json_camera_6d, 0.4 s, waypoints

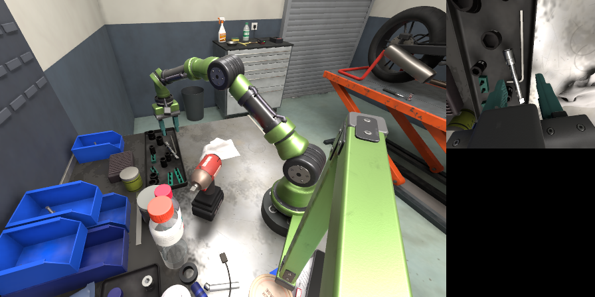R -226 -79 835, 0 79 62, 87 -31 40, 46. Camera 1459, 0 -79 -62
{"arm": {"position": [-0.226, -0.079, 0.835], "rotation": [-0.502, -0.537, 0.678, 0.865, -0.307, 0.397], "gripper": 0.046}}

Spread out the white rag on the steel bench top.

{"arm": {"position": [-0.140, -0.075, 0.797], "rotation": [-0.385, -0.571, 0.725, 0.923, -0.236, 0.304], "gripper": 0.069}}
